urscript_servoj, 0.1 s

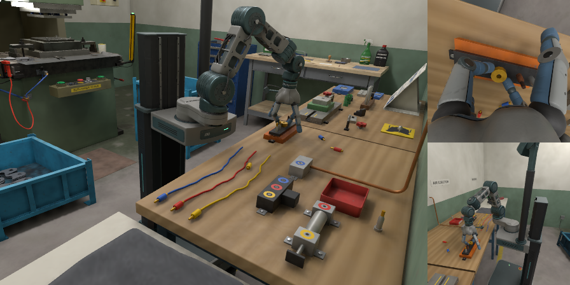R joints 11 -86 19 110 0 51 4, 314 322 59, 0 0 -100, 31 95 0, 31, tips 0 -25 155, 107 0 151, 0 25 156, -106 0 151. Torso joints 575. Base. Camera 1023 -812 492, -66 65 -39, 68 73 5
servoj([0.1920, -1.5071, 0.3300, 1.9238, -0.0063, 0.8848, 0.0687])
rq_move(205)
set_thumb([0.000, -0.025, 0.155])
set_index([0.107, 0.000, 0.151])
set_middle([0.000, 0.025, 0.156])
set_ring([-0.106, 0.000, 0.151])
set_torso([0.575])
set_base([0.000, 0.000, 0.0000])

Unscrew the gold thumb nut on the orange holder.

servoj([0.1802, -1.4992, 0.3255, 1.9313, 0.0000, 0.8854, 0.3765])
rq_move(175)
set_thumb([0.000, -0.035, 0.157])
set_index([0.118, 0.000, 0.144])
set_middle([0.000, 0.036, 0.157])
set_ring([-0.117, 0.000, 0.144])
set_base([0.000, 0.000, 0.0002])
